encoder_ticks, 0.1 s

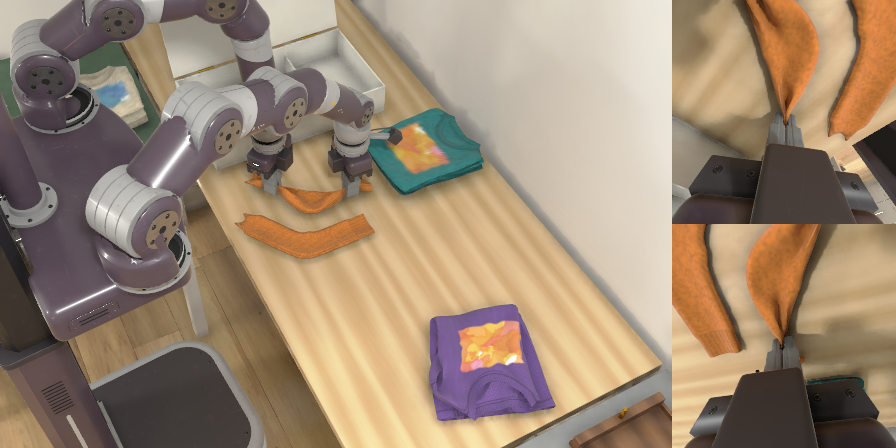R joints -21 68 34 34 0 44 -152, 535 -9 22, -1 0 -100, 13 99 0, 5. L joints -18 56 21 97 1 5 -44, 400 79 24, 0 0 -100, -87 -49 0, 5. Torso joints 782. Base. Camera -82 -970 1313, 33 54 -78, 85 -52 0
1812,2820,2437,2437,2049,2550,317,5,1844,2690,2283,3157,2057,2110,1551,5,782,0,0,2048

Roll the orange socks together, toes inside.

1815,2780,2453,2461,2049,2550,315,0,1840,2664,2282,3176,2056,2119,1557,7,782,0,0,2048
